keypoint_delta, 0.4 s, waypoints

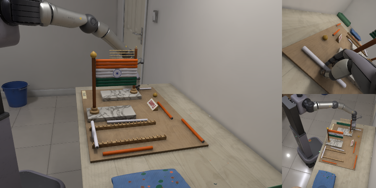R 7 436 1165, 14 99 5, 30 0 -95, 9, tips 12 24 105, 13 54 106, 5 37 62, -9 34 55. Base. Camera 1257, 2 37 93, 100 -6 0

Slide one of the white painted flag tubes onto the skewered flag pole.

R500502500502500492497500508t501507500i501491500m500500499r500500499 B500500500
